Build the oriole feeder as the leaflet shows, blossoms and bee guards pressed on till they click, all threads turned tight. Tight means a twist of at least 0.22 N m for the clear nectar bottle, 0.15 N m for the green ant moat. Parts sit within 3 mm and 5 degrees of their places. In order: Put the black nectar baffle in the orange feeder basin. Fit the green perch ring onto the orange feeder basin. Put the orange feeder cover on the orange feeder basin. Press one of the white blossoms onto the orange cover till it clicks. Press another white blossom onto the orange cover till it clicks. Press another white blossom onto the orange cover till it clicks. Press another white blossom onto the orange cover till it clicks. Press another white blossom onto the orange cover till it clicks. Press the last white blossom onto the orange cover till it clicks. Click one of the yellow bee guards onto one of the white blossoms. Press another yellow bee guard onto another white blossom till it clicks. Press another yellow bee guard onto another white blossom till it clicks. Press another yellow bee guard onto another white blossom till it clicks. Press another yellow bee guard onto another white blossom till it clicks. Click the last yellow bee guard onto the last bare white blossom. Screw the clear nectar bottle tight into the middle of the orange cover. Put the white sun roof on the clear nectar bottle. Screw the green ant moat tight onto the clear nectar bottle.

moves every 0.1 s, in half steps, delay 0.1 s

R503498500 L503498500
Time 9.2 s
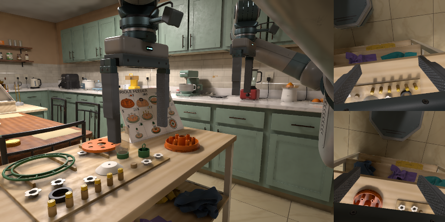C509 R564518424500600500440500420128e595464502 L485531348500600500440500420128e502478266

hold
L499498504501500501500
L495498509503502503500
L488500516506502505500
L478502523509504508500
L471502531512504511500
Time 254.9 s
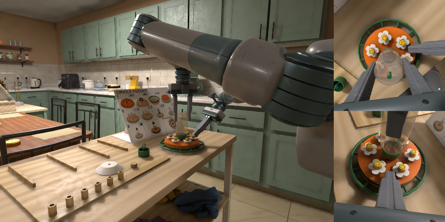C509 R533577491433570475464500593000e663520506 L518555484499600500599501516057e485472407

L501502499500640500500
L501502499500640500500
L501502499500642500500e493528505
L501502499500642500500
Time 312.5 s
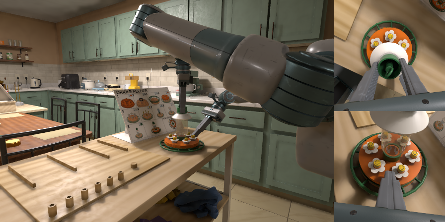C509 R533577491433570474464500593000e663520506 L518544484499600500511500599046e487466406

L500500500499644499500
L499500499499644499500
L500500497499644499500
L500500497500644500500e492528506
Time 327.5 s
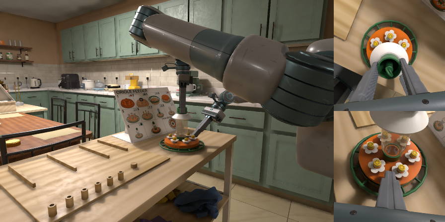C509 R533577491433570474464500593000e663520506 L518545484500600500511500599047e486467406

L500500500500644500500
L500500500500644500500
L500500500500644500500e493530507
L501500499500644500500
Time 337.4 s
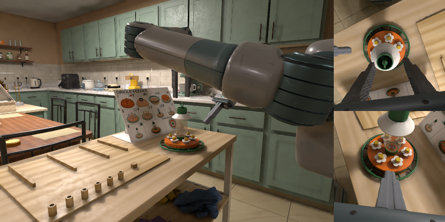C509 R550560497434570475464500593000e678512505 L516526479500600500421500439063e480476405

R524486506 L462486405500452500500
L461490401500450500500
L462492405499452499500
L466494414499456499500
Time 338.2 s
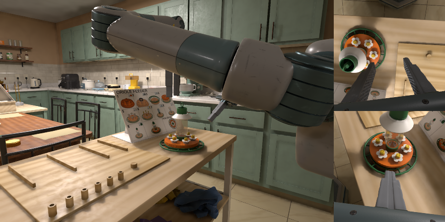C509 R554558498434571475464500593000e683511503 L506523454500600500458500409063e465473382

L498498490
hold
hold
R501498499500500500540
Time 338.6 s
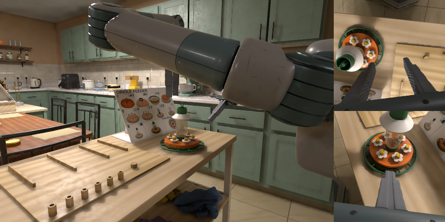C509 R555558498434571474464500593000e683511503 L505523452500600500460500408063e464473379

R500498497500500500540
R501498499500500500540
R500498497500500500540
hold
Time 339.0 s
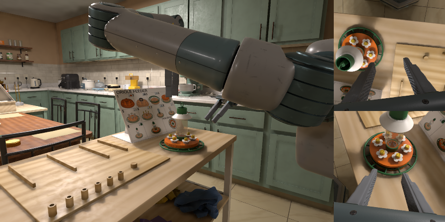C509 R555558499434571474464500593070e683511503 L505523452500600500460500408063e464472379

hold
hold
hold
hold
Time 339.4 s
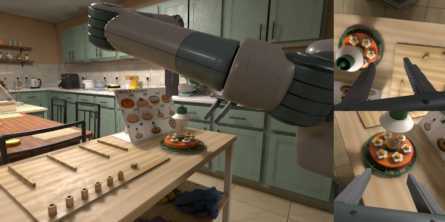C509 R554558498434571474464500593080e683511503 L505523452500600500460500408063e464472379

hold
hold
hold
hold
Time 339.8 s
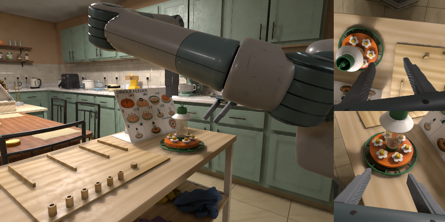C509 R554558498434571474464500593080e683511503 L505523452500600500460500408063e464473379

done
